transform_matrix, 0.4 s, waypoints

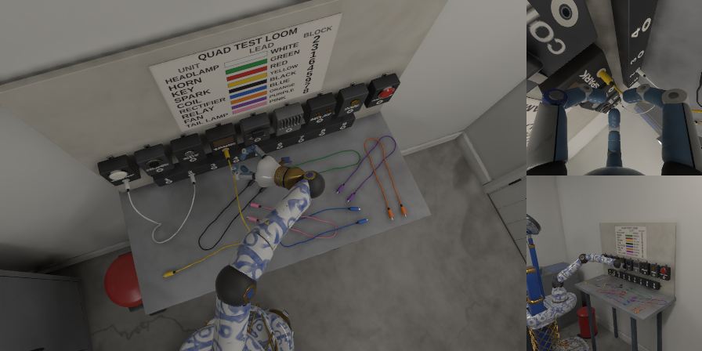R 648 -219 202, 63 65 -42, -77 50 -39, 27, tips 0 -21 132, 19 11 133, -19 11 133. Base. Camera 261 -171 1225, 30 -10 -95, -32 -95 0
matrix: 0.039 -0.773 0.633 0.648 -0.573 0.502 0.648 -0.219 -0.819 -0.388 -0.423 0.202; gripper: 0.027; thumb: 0.000 -0.021 0.132; index: 0.019 0.011 0.133; middle: -0.019 0.011 0.133
base: 0.000 0.000 0.000

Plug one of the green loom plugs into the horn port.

matrix: 0.039 -0.773 0.633 0.558 -0.573 0.502 0.648 -0.219 -0.819 -0.388 -0.423 0.202; gripper: 0.026; index: 0.019 0.011 0.132; middle: -0.019 0.011 0.132
